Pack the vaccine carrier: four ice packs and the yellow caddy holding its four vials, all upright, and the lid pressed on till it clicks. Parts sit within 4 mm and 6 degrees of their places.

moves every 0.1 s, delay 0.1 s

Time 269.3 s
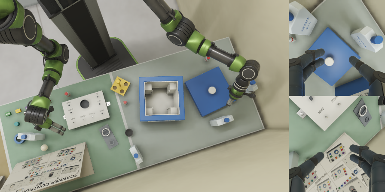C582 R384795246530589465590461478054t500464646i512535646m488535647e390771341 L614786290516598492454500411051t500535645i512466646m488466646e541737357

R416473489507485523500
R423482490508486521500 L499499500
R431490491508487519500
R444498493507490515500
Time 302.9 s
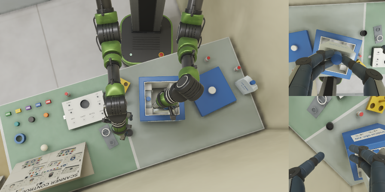C582 R480766252517598498516500599052t500465645i512534646m488534646e462734354 L524745273505599487402503483013t500517644i512487646m488487646e550736355

L500517500502500499500
L500518500500500499500
L500519500498500500500i500518492m500515494
L500520500
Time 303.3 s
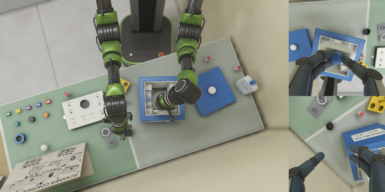C582 R480766252517598498516500599052t500465645i512534646m488534646e462734354 L524751272506599490402504483013t500517644i512487646m488487646e550737355

L500519500497500500500
L500519500
L500520501
L500520501
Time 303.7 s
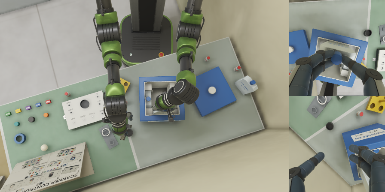C582 R480766252517598498516500599052t500465645i512534646m488534646e462734354 L524758272506599488402504483013t500517644i512487646m488487646e550740358

L500521502
L500526501501500500500
L500536502
L499549502503500500500i500518493m500516493
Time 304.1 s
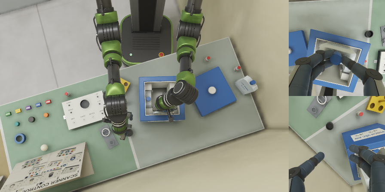C582 R481766252517599498516500599052t500465645i512534646m488534646e462733354 L525763271506599486402504482013t500515643i512485646m488486646e551742360

L497562503504501500500
L493572503
L497502495500500500500 B500500500
hold
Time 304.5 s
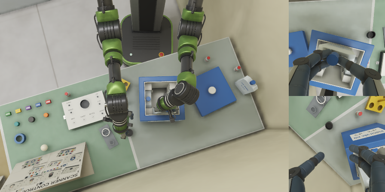C582 R481766253517599497516500599052t500465645i512534646m488534646e462733353 L527764271507599486402505482012t500510640i512480648m488481644e551741360

hold
hold
L497503501
R499499502 L497502501
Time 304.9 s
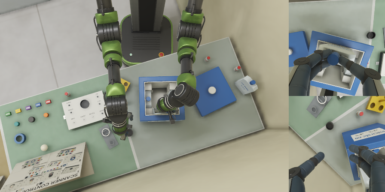C582 R481766252517599498516500599052t500465645i512534646m488534646e462733353 L527764270507599487402505482012t500511641i512481648m488482645e551741359

hold
L498501501
L499501502
L499500502
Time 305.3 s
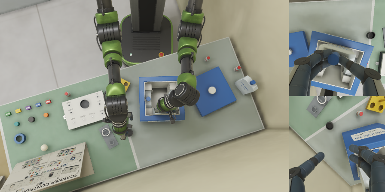C582 R481766252517599498516500599052t500465645i512534646m488534646e462733353 L527764270507599487402504482012t500511641i512482648m488483645e552742359

L500500502
L499499502499500500500
L498495503499500499500
L496490504498500497500
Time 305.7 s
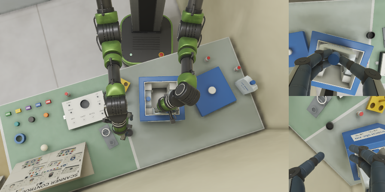C582 R481766252517599498516500599052t500465645i512534646m488534646e462734354 L527764270507599486402504482012t500512642i512482648m488483646e552742360

L494487504498500495500
L492484504497499494500t500484493i500519492m500518494
L491483505497499493500
L491483505497499493500
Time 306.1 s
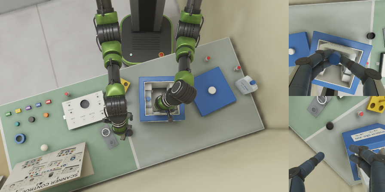C582 R481767251517598498516500599052t500465645i512534646m488534646e462734354 L525761271511598485402508481013t500514642i512483648m488485646e550742360

L492483505497500493500
L494485504498500495500t500482492
L497488503
L498492502499500498500
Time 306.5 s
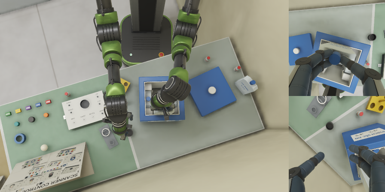C582 R481766252517598498516500599052t500465645i512534646m488534646e462734354 L523756272518597482403514481013t500514643i512483648m488485646e547741360

hold
hold
hold
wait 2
L501499501
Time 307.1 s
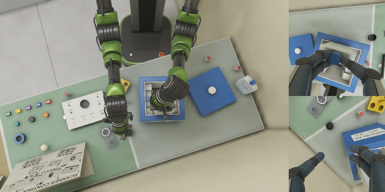C582 R481766252517598498516500599052t500465645i512534646m488534646e462734354 L523755272519596482403516481013t500514643i512483648m488485646e546740359

hold
hold
Lt500482491i500517492
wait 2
L501500502499500502500
L501502502499500503500
L501505502498500504500
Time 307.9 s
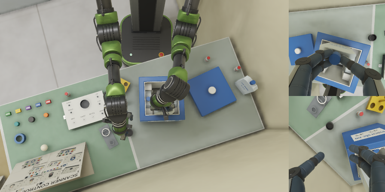C582 R481766252517598498516500599052t500465645i512534646m488534646e462734354 L523756272519597482403515481013t500514643i512483648m488485646e546741359

L501507502
L501509502
L501509502499500501500
L500510502
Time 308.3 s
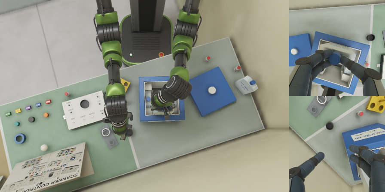C582 R481766252517598498516500599052t500465645i512534646m488534646e462734354 L523758272515597481403512481013t500514643i512483648m488485646e548743361

L500511502
L500512502499500500500
L500513501
L500514501
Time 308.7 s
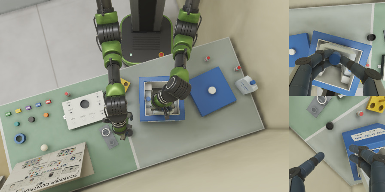C582 R481767252517598498516500599052t500465645i512534646m488534646e462734354 L523762272515597481403511480013t500514643i512483648m488485646e548744363

L500516501t500481491i500516493
L500521501500500500500
L500527501501500500500
L500534501
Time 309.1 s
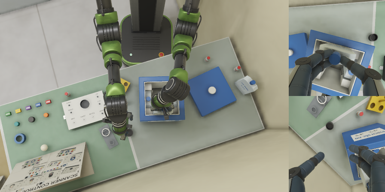C582 R481766252517598498516500599052t500465645i512534646m488534646e462734354 L523768272515597480403511480013t500514643i512483648m488485646e548746364

L500539501501500500500
L500541501
L500540501
L500533501500500500500
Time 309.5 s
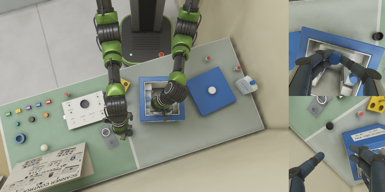C582 R481767252517598498516500599052t500465645i512534646m488534646e462734354 L523780272515597482403512481013t500514643i512483648m488485646e549748367

L500526501
L500519501
L500514502
L500508502
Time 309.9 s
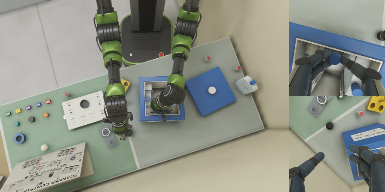C582 R481766252517598498516500599052t500465645i512534646m488534646e462734354 L523790271515597483403512481013t500514643i512483648m488485646e549749368

hold
hold
hold
hold
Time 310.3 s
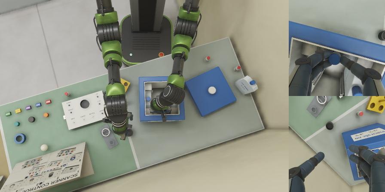C582 R481766252517598498516500599052t500465645i512534646m488534646e462734354 L523792272515597483403512481013t500513643i512483648m488485646e549750369

L500500501500500500500t500490496i500508498m500509497
Lt500501500i500501500m500501500
L500499502t500502500i500499500m500499500
L500498502t500503500i500498499m500498500
L499493503t500503500i500497499m500496500
L498486504t500509501i500490499m500491500
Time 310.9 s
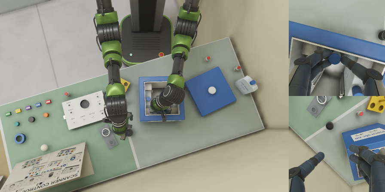C582 R481767252517598498516500599052t500465645i512534646m488534646e462734354 L523792272515597483403512481018t500516643i512480648m488483646e549750369

L496478505t500517502i500483498m500484500
L496471508t500514502m500487500
L495462514497501500500t500510502i500493499
L496457523493503501500t500504501
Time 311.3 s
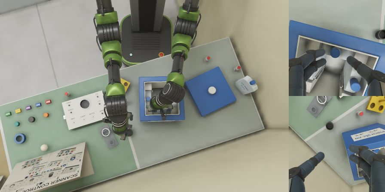C582 R481766252517598498516500599052t500465645i512534646m488534646e462734354 L522785273515597482403511481047t500531645i512466647m488469647e549750369

L500460541484507501500i500502500
L504468558476511502500t500501500
L509480575471514503500
L513490585470517503500
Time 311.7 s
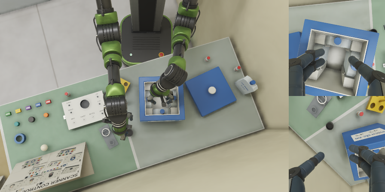C582 R481767251517598498516499599052t500465645i512534646m488534646e462734354 L522773285511593464401507487050t500534646i512466647m488467647e550757379

L515499590472518504500
L516506591475518504500
L515516588478518504500
L514526584481518504500
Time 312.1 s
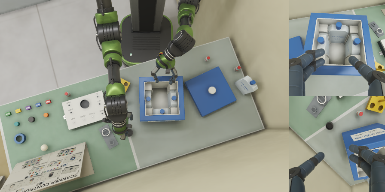C582 R481766252517598498516499599052t500465645i512534646m488534646e462733354 L526773311498578437400501505050t500534645i512466647m488467647e559771415

L513539575483518504500
L512550565486517504500
L510553553488514504500
L508551543490512503500
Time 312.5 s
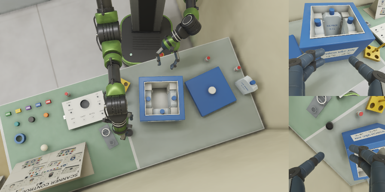C582 R481766252517598498516500599052t500465645i512534646m488534646e462733353 L530785334482565427403500524050t500534645i512466647m488467647e564768452

L506542532492509502500
L504532524494507501500
L502520515497504501500
L501510509
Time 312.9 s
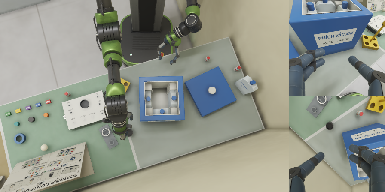C582 R481766252517598498516500599052t500465645i512534646m488534646e462733353 L531798344473558423406500534050t500534645i512466647m488467647e561763467

hold
hold
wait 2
B500500505
B500500514
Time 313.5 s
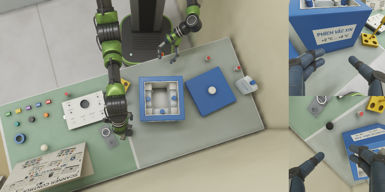C582 R481766252517599498516500599052t500465645i512534646m488534646e462733353 L531800345471558424406500535050t500534645i512466647m488467647e560762468

B500500525
B500501536
B500501545
B501501554
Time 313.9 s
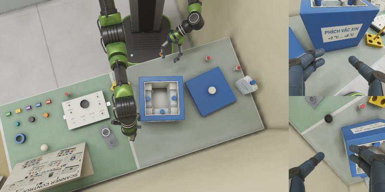C582 R494766250517598499509500600052t500465645i512534646m488534646e468733351 L538800347477558422404500528050t500534645i512466647m488467647e558762472

B501501562
B500501569
B500501574
B500502578
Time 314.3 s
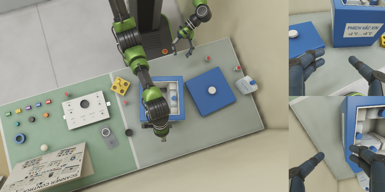C582 R529767251517598502492499600052t500465645i512534646m488534646e487733345 L556800354490558419401500511050t500534645i512466647m488467647e554762480

B501502582
B501502584
B501501584
B500501582
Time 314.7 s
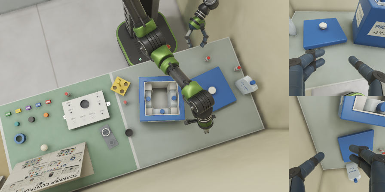C582 R575766262516599506469500595052t500465645i512534646m488534646e512733343 L577800368510558419401500488050t500534645i512466647m488467647e546762490

B500501580
B500502576
B500502571
B500501564
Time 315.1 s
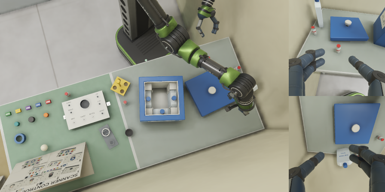C582 R617766282514599509448500585052t500465645i512534646m488534646e536733347 L594800386528558423406500465050t500534645i512466647m488467647e535762498

B501501556
B501501548
B500501539
B500500529
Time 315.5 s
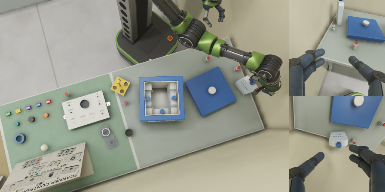C582 R644766303513599512434500575052t500465645i512534646m488534646e554733354 L604800402541558429413499450050t500534645i512466647m488467647e527762502

B500500518
hold
hold
hold
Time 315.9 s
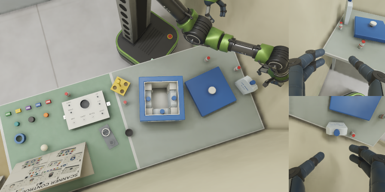C582 R652766312512599512430500571052t500465645i512534646m488534646e559733356 L606800408545558432417499445050t500534645i512466647m488467647e524762503

R499501500 L499502500 B500500500
R499507501e501507500 L499508501e501509499
R499516501e501516500 L499517501e501518499
R499526501e500525500 L499526501e501526499
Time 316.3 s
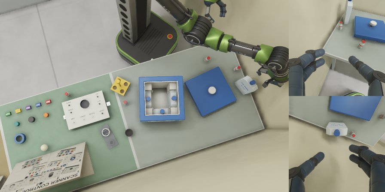C582 R652767311512598512430500571052t500465645i512534646m488534646e559733356 L606800408545558432417500445050t500534645i512466647m488467647e524762503

R499533501e500529500 L499533500e501529499
R499533500e500529500 L499533500e501530499
R499532500e500529500 L499532500e501530499
R499529500e501528500 L499529500e501530499
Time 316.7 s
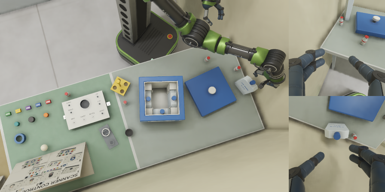C582 R652776311512599512430500571052t500465645i512534646m488534646e559742357 L606810408545558432417500445050t500534645i512466647m488467647e524771503

R499525501e501527499 L499526501e501530499
R499519501e502524499 L499519501e501527499
hold
hold
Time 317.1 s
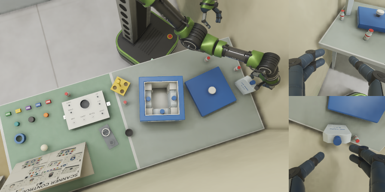C582 R652785311512599512430500571052t500465645i512534646m488534646e559751356 L606818408545558432417500445050t500534645i512466647m488467647e524780503

hold
hold
R495509499t500502500i500498500m500498500
R493518498t500505500i500495500m500495500
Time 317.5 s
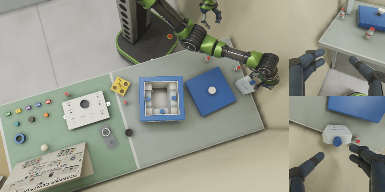C582 R652786311512598512430500571052t500465645i512534646m488534646e559753356 L606819408545558432417500445050t500534645i512466647m488467647e524782503

R493525499 L500500500
R495527500t500504500i500495500m500495500
R498526502t500504500i500495500m500495500
R500521502t500504500i500495500m500495500
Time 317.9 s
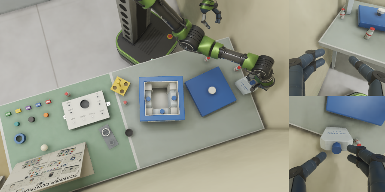C582 R651794311512598512430500571042t500469645i512529646m488529646e557756357 L606819408545558432417500445050t500534645i512466647m488467647e524782503

R500514502t500504500i500495500m500496500
Rt500504500i500495500m500496500
Rt500504500i500495500m500496500
Rt500504500i500495500m500496500
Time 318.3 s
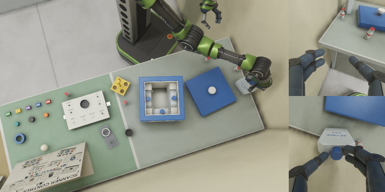C582 R651798311512599512430500571032t500474645i512523646m488524646e556757357 L606819408545558432417500445050t500534645i512466647m488467647e524782503

R499500501t500504500i500495500m500496500
Rt500504500i500495500m500496500
Rt500504500i500495500m500496500
Rt500504500i500495500m500496500
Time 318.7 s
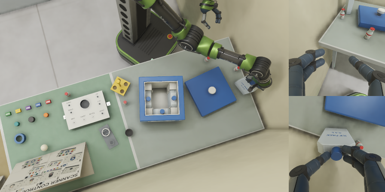C582 R651799311512598512430500571023t500479645i512517646m488520646e556757358 L606819408545558432417500445050t500534645i512466647m488467647e524782503

Rt500499500i500495500m500496500
Ri500495500m500496500
Ri500500499m500496500
Ri500501500m500496500
Rm500496500
Rt500503499i500497499m500498499
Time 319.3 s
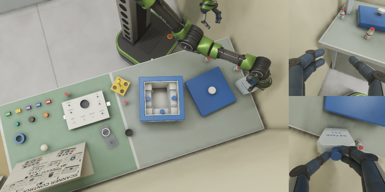C582 R651799312512598512430500571019t500478645i512514647m488514647e556757358 L606819408545558432417500445050t500534645i512466647m488467647e524782503

Rt500510497i500492497m500493497
Rt500511497i500491497
Rt500512496i500491497m500491496
Rt500513495i500490496m500489496
R500498501t500514494i500489495m500488495
Ri500488495
Rt500514495i500488496
hold
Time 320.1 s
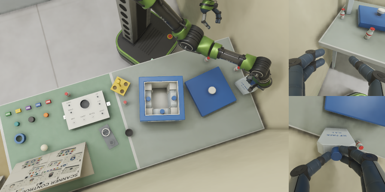C582 R651799312512599513430499571014t500481644i512512646m488512646e556757358 L606819408545558432417500445050t500534645i512466647m488467647e524782503

hold
R499490501
R498480501
R496467500
R491456501t500516493i500486494m500486494
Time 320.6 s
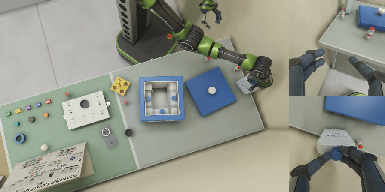C582 R651796312512599512430499571014t500481644i512512646m488512646e557756358 L607819408545558432417500445050t500534645i512466647m488467647e524782503

R485442502t500518492i500485493m500485493
R479431505500501500500t500520491i500483492m500483492
R474422510
R471418514
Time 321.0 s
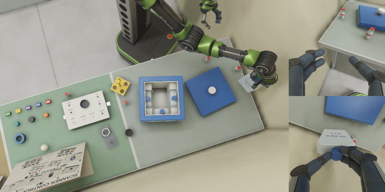C582 R647779312512598512430500572013t500482644i512512646m488512646e557756357 L606819408545558432417500445050t500534645i512466647m488467647e524782503

R469417517500500500500
R469419519
R471426519
R474435517
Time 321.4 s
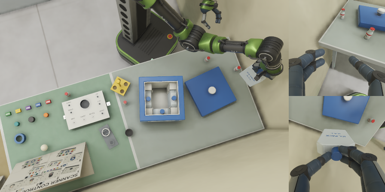C582 R639757317513598512430501572013t500482644i512512646m488512646e558753356 L606819408545558432417500445050t500534645i512466647m488467647e524782503

R479447514
R483460511
R489474507
hold
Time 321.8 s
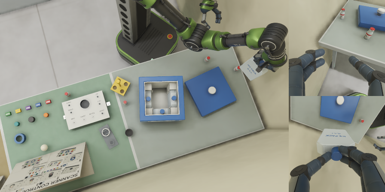C582 R631738321513598512430500572013t500482644i512512646m488512646e562748355 L606819408545558432417500445050t500534645i512466647m488467647e524782503

R497493502
hold
hold
R499498501500499500500
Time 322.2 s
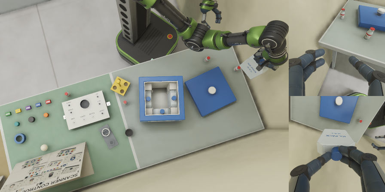C582 R631736322512598512430500572013t500482644i512512646m488512646e562747354 L606819408545558432417500445050t500534645i512466647m488467647e524782503

hold
B499499497
B494495488
B488489475
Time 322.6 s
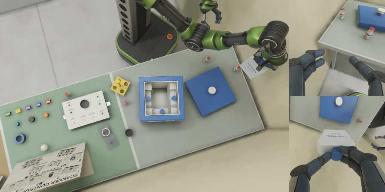C582 R630736321512599512430500572013t500482644i512512646m488512646e562747354 L606820407544558431416499445050t500534645i512466647m488467647e524782503

B481482462
B476477450
B470473439
B466470431
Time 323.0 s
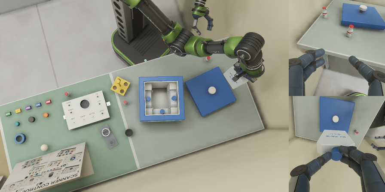C582 R608736310513599511437500578013t500482644i512512646m488512646e543747348 L592820397537558427411499454050t500534645i512466647m488467647e520782501

B463468426
B462468423
B461468421
B462468423
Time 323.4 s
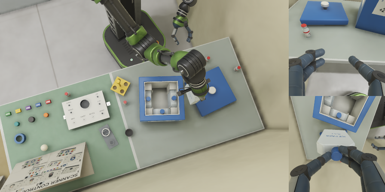C582 R549736289516598508458500591013t500482644i512512646m488512646e501747343 L555819378519558421403500476050t500534645i512466647m488467647e511782496

B465469428
B469472435
B473476443
B478480454
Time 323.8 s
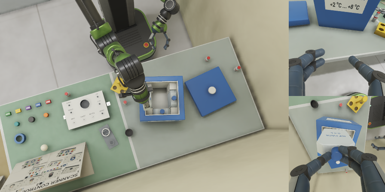C582 R496736284517598504477500597013t500482644i512512646m488512646e460747346 L520819369503558418400500496050t500534645i512466647m488467647e501782494

B484485467
B491492481
hold
hold
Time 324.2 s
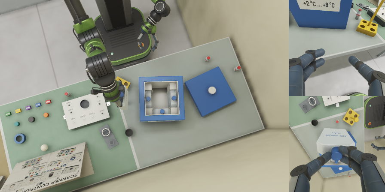C582 R475736285517598503485500599013t500482644i512512646m488512646e440747351 L506819368496558418400500505050t500534645i512466647m488467647e496782494

hold
Rt500519492i500482491m500483493
hold
hold
